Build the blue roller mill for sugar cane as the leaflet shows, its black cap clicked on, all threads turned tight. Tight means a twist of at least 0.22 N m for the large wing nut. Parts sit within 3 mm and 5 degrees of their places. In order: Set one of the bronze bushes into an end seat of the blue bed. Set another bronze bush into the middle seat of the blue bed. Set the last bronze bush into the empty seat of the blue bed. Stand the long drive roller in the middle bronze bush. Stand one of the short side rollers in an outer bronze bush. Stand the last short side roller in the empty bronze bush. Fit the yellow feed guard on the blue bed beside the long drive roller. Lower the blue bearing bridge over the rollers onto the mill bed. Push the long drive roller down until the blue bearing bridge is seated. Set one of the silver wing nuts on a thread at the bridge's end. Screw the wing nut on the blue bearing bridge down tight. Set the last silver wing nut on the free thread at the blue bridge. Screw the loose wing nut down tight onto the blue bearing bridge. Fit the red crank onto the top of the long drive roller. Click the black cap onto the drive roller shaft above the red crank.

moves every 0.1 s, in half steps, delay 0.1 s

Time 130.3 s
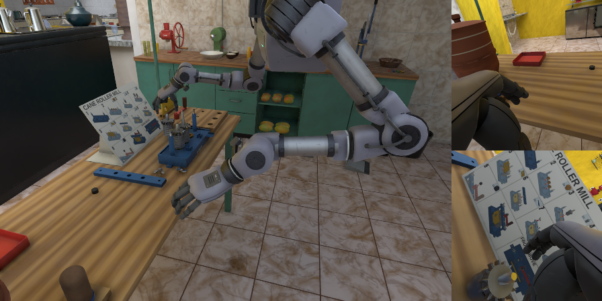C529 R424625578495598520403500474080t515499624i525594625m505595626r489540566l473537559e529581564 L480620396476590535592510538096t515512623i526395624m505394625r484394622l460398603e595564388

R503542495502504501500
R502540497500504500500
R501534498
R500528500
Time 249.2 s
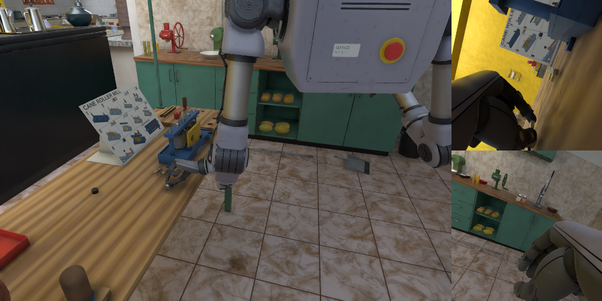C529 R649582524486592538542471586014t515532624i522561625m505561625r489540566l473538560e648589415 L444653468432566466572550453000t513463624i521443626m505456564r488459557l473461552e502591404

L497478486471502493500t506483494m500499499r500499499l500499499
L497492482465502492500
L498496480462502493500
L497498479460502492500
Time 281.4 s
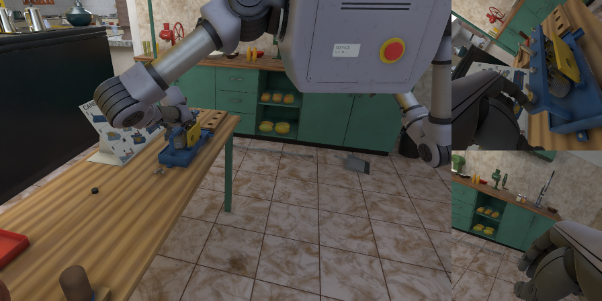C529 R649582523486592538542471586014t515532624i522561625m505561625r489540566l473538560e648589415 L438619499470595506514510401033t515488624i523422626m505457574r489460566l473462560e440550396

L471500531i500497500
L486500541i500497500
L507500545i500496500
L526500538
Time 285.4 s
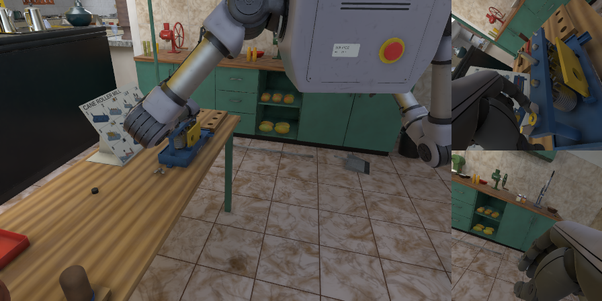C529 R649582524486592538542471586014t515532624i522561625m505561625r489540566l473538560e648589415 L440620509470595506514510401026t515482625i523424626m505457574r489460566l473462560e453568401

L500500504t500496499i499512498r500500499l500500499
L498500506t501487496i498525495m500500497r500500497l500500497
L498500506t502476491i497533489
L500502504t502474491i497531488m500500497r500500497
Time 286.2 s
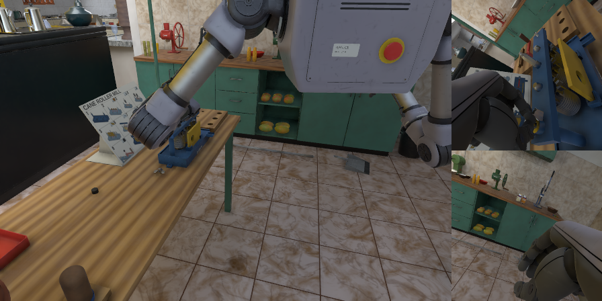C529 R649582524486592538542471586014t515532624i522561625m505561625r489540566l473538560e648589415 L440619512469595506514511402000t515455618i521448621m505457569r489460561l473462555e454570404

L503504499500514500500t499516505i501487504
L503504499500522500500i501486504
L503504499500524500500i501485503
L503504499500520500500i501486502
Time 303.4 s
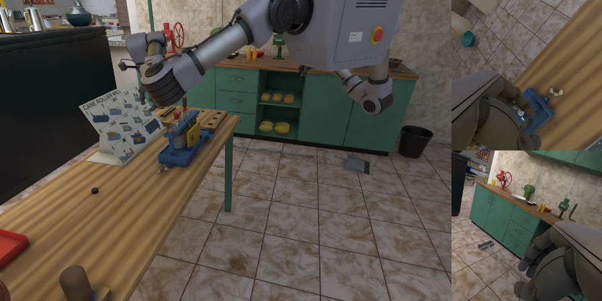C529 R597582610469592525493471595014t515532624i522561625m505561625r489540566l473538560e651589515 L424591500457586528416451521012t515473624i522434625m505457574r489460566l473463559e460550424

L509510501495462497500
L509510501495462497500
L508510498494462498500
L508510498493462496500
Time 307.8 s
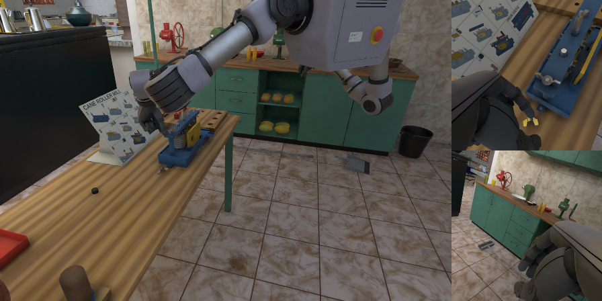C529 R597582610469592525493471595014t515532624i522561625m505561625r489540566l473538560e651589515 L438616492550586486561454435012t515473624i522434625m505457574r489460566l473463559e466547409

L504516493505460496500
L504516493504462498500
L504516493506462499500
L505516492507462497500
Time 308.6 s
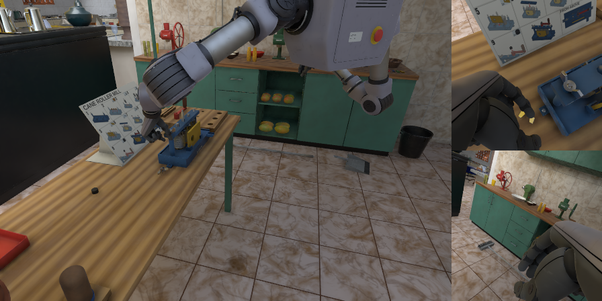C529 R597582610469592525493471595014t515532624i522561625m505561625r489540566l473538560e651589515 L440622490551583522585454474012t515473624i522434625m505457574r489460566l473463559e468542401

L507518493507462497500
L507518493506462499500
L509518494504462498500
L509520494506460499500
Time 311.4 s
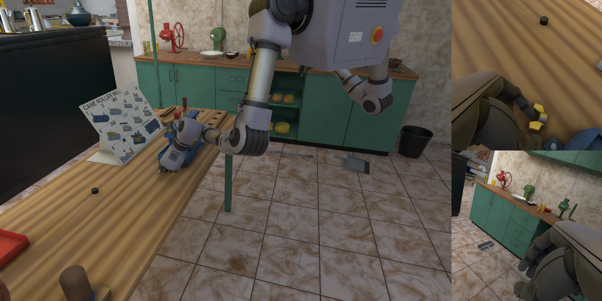C529 R597582610469592526493471595014t515532624i522561625m505561625r489540566l473538560e651589515 L439654492479576561551455574012t515473624i522434625m505457574r489460566l473463559e515587422

L497524501500498500500
L500516500
hold
hold
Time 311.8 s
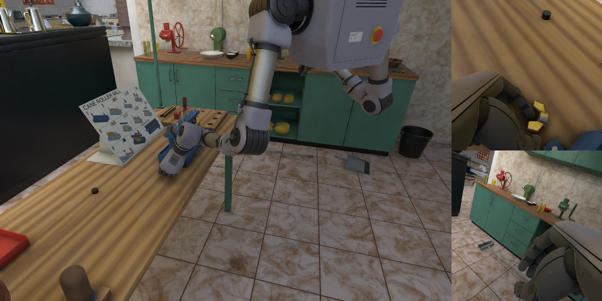C529 R597582610469592525493471595014t515532624i522561625m505561625r489540566l473538560e651589515 L438658492478576561550455574012t515473624i522434625m505457574r489460566l473463559e516588425

Lt500498500i500501500
Lt500495500i500504500
hold
Lt500496500i500504500
Lt500496500i500504500
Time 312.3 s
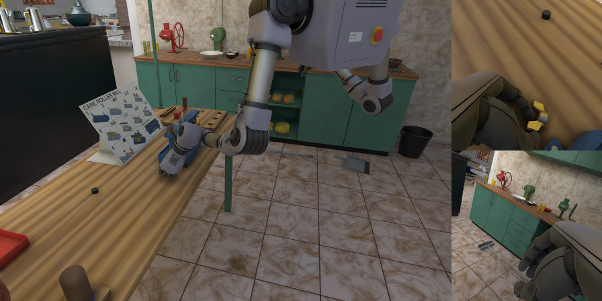C529 R597582610469592525493471595014t515532624i522561625m505561625r489540566l473538560e651589515 L438658492478576561550455574006t515468624i522438625m505457574r489460566l473463559e516588425

Lt500496500i500504500
Lt500496500i500504500
Lt500496500i500505500
Lt500498499i500503499
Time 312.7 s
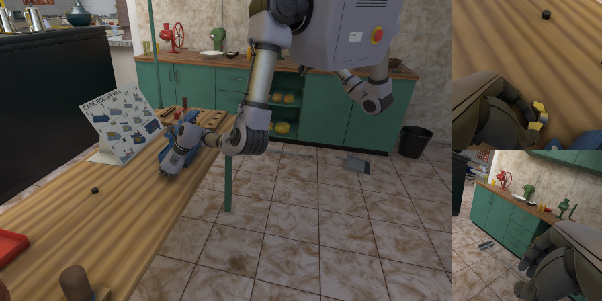C529 R597582610469592525493471595014t515532624i522561625m505561625r489540566l473538560e651589515 L438658492478576561550455574001t515465625i521441626m505457574r489460566l473463559e516588425

Lt501492497i499509497m500500498r500500498l500499499
Lt502485494i499514493m500500497r500500497l500500497
Lt502483494i499515493m500500497
Li499510495m500500497r500500497l500500498
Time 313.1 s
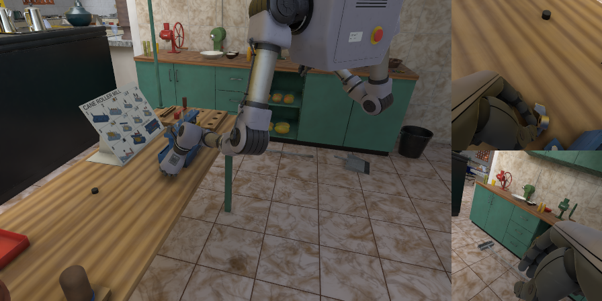C529 R597582610469592525493471595014t515532624i522561625m505561625r489540566l473538560e651589515 L438658492478576561550455574000t515458622i521449623m505457572r489460564l473463557e516588425

Lm500500497r500500497l500500498
Lt500505503i500495503m500500503r500500503l500500503
Lt500503503i500497503
Lt501501502
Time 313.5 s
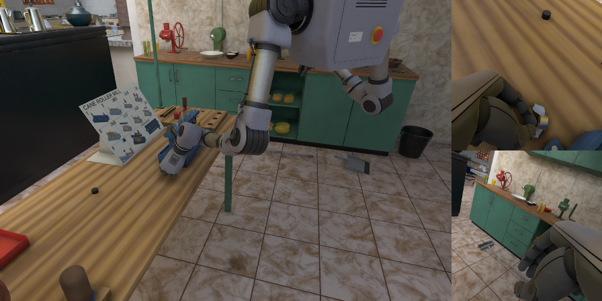C529 R597582610469592525493471595014t515532624i522561625m505561625r489540566l473538560e651589515 L438658492478576561550455574000t514460624i521446625m505457573r489460565l473463558e516588425

Lt501497501i500503501
Lt501498500i500504500
Lt501491497i499509496m500500499r500500499l500500499
Lt502484494i499516493m500500497r500500497l500500497
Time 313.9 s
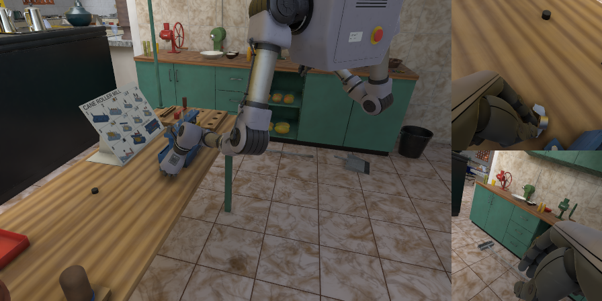C529 R597582610469592525493471595014t515532624i522561625m505561625r489540566l473538560e651589515 L438658492478576561550455574000t515459625i521448626m505457574r489460566l473463559e516588425

Lt501485495i499513494
Lt501495499i500504499m500500497r500500497
Lm500500497r500500497l500500498
Lt502497499i500503499m500500497l500500498
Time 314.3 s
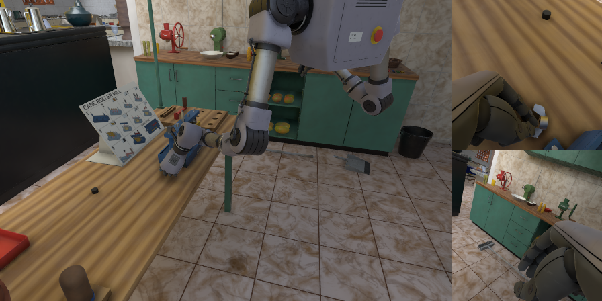C529 R597582610469592525493471595014t515532624i522561625m505561625r489540566l473538560e651589515 L438658492478576561550455574000t514457624i521448626m505457570r489460562l473463556e516588425

L501484498499502502500t501499499i500502499m500500499
L500462496497504505500t501507500i501495500m500500502r500500502l500500501
L499456487494510510500t500515500i501486501m500500505r500500505l500500504
L499470478489516517500t500516500i501485500m500500505r500500505
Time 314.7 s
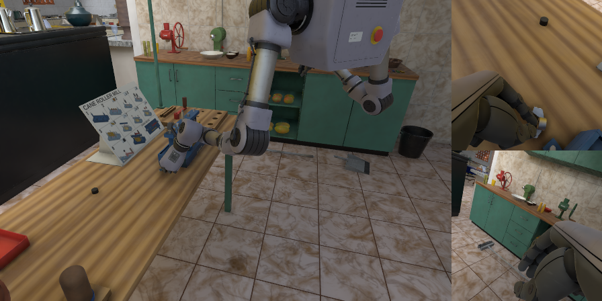C529 R597582610469592525493471595014t515532624i522561625m505561625r489540566l473538560e651589515 L438651490477577559556460573002t514466624i522440626m505457572r489460564l473463557e516586421

L500484474487520525500t500511500i501490500l500500503
L499490471486522526500
L499492471487524527500t501501500
L499490471487522527500
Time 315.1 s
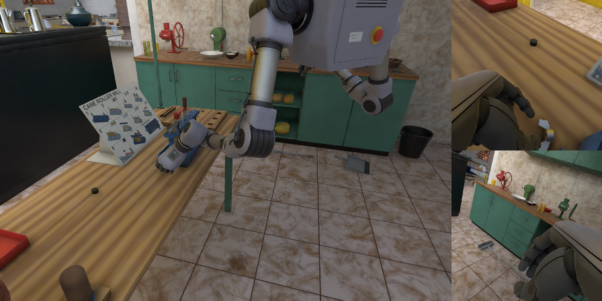C529 R597582610469592525493471595014t515532624i522561625m505561625r489540566l473538560e651589515 L438649485473578556571477567013t515473624i522434626m505457574r489460566l473463559e519584414

L500492469490522527500
L499492471492522528500
L499492471492522528500
L501492472492522528500
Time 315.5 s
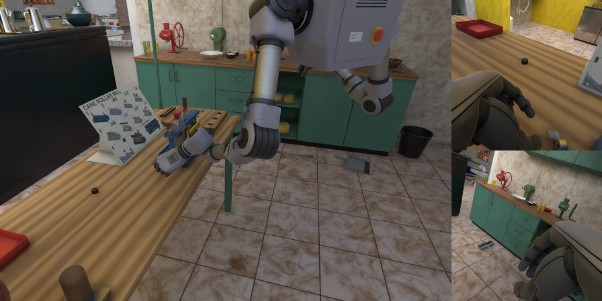C529 R597582610469592525493471595014t515532624i522561625m505561625r489540566l473538560e651589515 L437647479466576555583497555013t515473624i522434626m505457574r489460566l473463559e520580407

L501494477493518522500
L500494481495514518500
L500496488498508511500
L500500496500504504500
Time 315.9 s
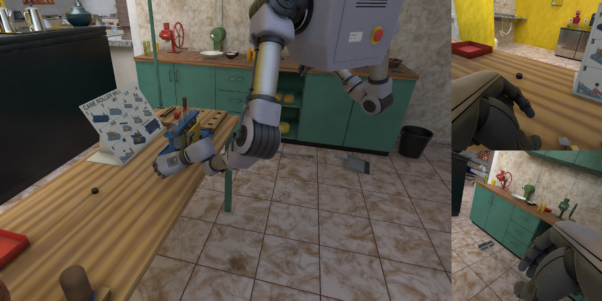C529 R597582610469592525493471595014t515532624i522561625m505561625r489540566l473538560e651589515 L437646475462574556588511546013t515473624i522434626m505457574r489460566l473463559e519577402

hold
hold
L498500503
L492508521
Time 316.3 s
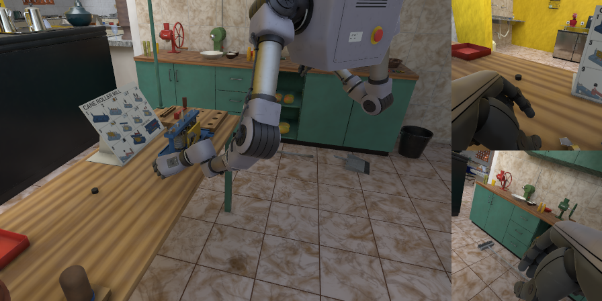C529 R597582610469592525493471595014t515532624i522561625m505561625r489540566l473538560e651589515 L437646475462574556588511546013t515473624i522434626m505457574r489460566l473463559e519577402

L482520540
L476526553
L476526553500502500500
L481528545498502499500
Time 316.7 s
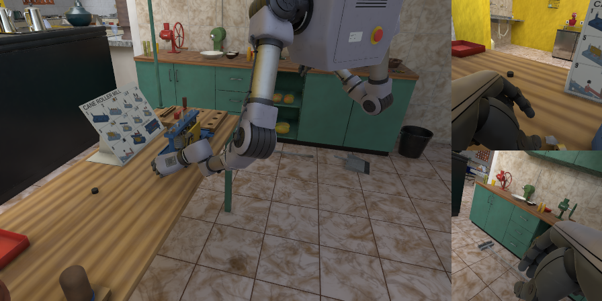C529 R597582610469592526493471595014t515532624i522561625m505561625r489540566l473538560e651589515 L432651485462574556589511545013t515473624i522434626m505457574r489460566l473463559e517583412

L486530534
L493532519
L496530507
L500520500
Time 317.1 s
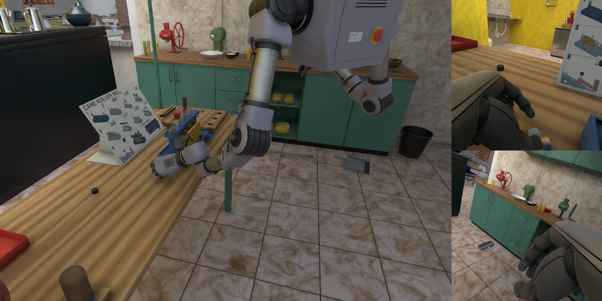C529 R597582610469592525493471595014t515532624i522561625m505561625r489540566l473538560e651589515 L431658489463574556589511545013t515473624i522434626m505457574r489460566l473463559e516586420

L500508500
hold
Lt500498500i500503500
Lt500495500i499506500
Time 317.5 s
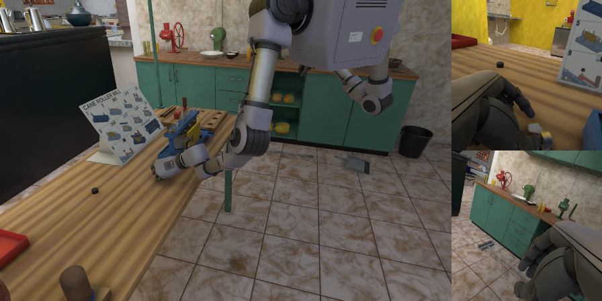C529 R597582610469592525493471595014t515532624i522561625m505561625r489540566l473538560e651589515 L431658489463574556589511545013t515473624i522434626m505457574r489460566l473463559e516586421

hold
Lt500496500i499506500
Lt500496500i499506500
Lt500496500i499506500
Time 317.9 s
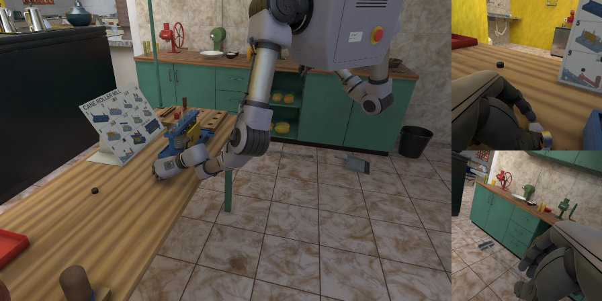C529 R597582610469592525493471595014t515532624i522561625m505561625r489540566l473538560e651589515 L431658489463574556589511545004t515468624i521441626m505457574r489460566l473463559e516586420

Lt500496500i499507499
Lt500498499i499505498
Lt501491497i499510496m500500498r500500498l500500499
Lt502484494i499515493m500500497r500500497l500500497
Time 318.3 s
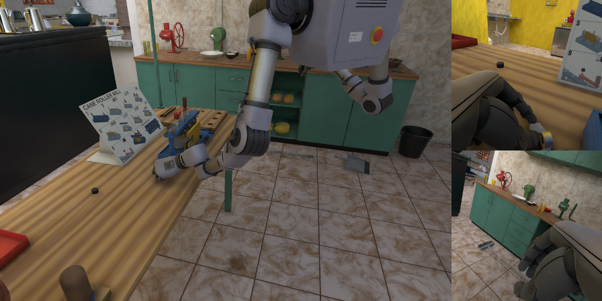C529 R597582610469592525493471595014t515532624i522561625m505561625r489540566l473538560e651589515 L431658489463574556589511545001t515467624i521445626m505457574r489460566l473463559e516586420

Lt502482494i498516493m500500497
Lm500500497r500500497
Li499516493m500500497r500500497l500500498
Lt504484495m500500497l500500498
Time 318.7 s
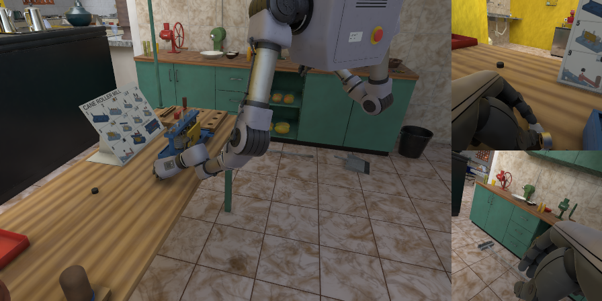C529 R597582610469592525493471595014t515532624i522561625m505561625r489540566l473538560e651589515 L431658489463574556589511545000t513465624i521446625m505457569r489460561l473463556e516586420

Lm500500497r500500497l500500498
Lm500500497l500499498
hold
L500496500m500500497r500499498l500499498
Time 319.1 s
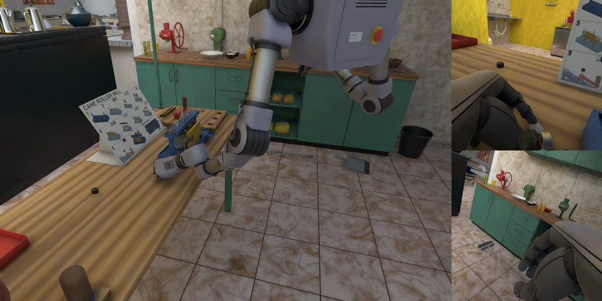C529 R597582610469592525493471595014t515532624i522561625m505561625r489540566l473538560e651589515 L431658489463574556589511545000t514465624i521445625m505457566r489460559l473462554e516586420

L503472502497502501500
L507444504493504500500
L514420509483510501500t505484494m500499498r500499498l500499499
L522408514473514502500
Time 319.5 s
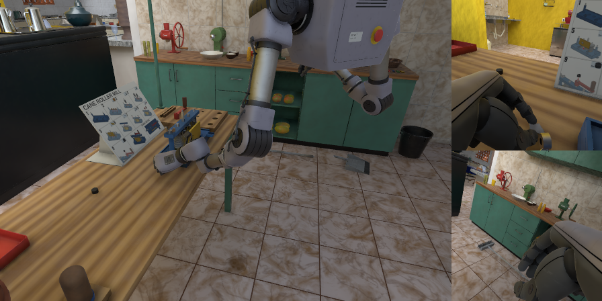C529 R597582610469592525493471595014t515532624i522561625m505561625r489540566l473538560e651589515 L432648489465577552590513541000t513465624i521446625m505456564r488459557l473461552e518584416

L527402517469518504500
L529400518466518505500
L529402518464518505500
L530400519464518505500
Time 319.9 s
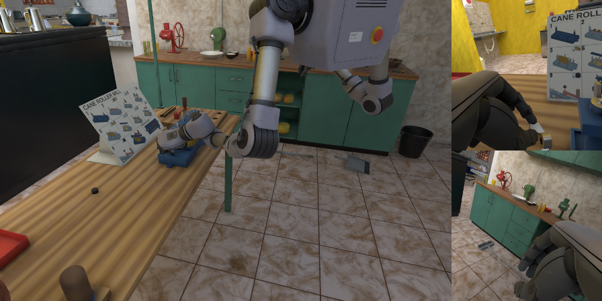C529 R597582610469592525493471595014t515532624i522561625m505561625r489540566l473538560e651589515 L439626493469589534594525523000t514465624i521445625m505456563r488458556l472461552e521583412

L530402519465518506500
L529404518467518507500
L529404518466518509500
L530404516466518509500
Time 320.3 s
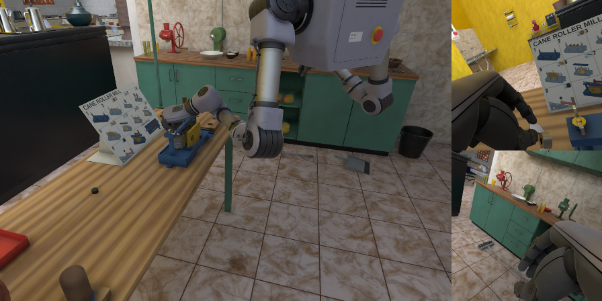C529 R597582610469592525493471595014t515532624i522561625m505561625r489540566l473538560e651589515 L445608495468593519595532506000t514465624i521445625m505456563r488458556l472461552e526586419

L530406516468518510500
L528412515470518510500
L523428512474514507500
L515450510481510504500
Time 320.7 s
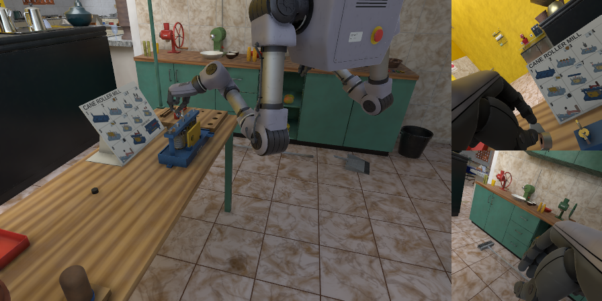C529 R598582610469592526493471595014t515532624i522561625m505561625r489540566l473538560e651589515 L451590498464593504592536488000t514465624i521445625m505456563r488458556l472461552e533591434

L508474505489506502500
hold
L500498500
hold
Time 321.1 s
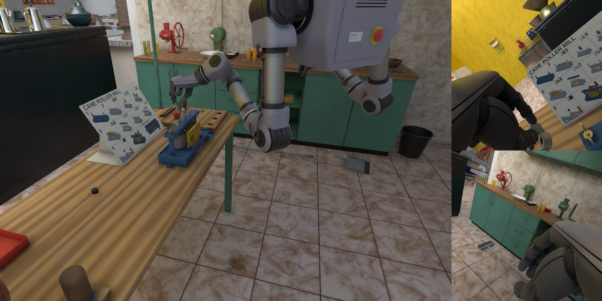C529 R597582610469592525493471595014t515532624i522561625m505561625r489540566l473538560e651589515 L452587499463593500592537483000t514465624i521445625m505456563r488458556l472461552e535592438

B501499499
B507494491
B517485476
B528474460
